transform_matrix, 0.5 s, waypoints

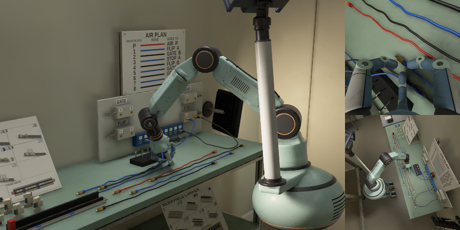R 476 81 26, 0 -53 -85, -1 85 -53, 23, tips 0 -20 133, 17 9 132, -17 10 132. Base. Camera -790 1548 659, 63 -74 -21, -76 -65 1
matrix: -1.000 -0.008 -0.004 0.476 -0.004 0.849 -0.529 0.081 0.008 -0.529 -0.849 0.026; gripper: 0.023; thumb: 0.000 -0.020 0.133; index: 0.017 0.009 0.132; middle: -0.017 0.010 0.132
base: 0.000 0.000 0.000

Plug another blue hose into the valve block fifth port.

matrix: -1.000 -0.012 0.006 0.475 -0.013 0.852 -0.524 0.069 0.001 -0.524 -0.852 0.001; gripper: 0.014; thumb: 0.000 -0.016 0.133; index: 0.013 0.007 0.132; middle: -0.013 0.007 0.132
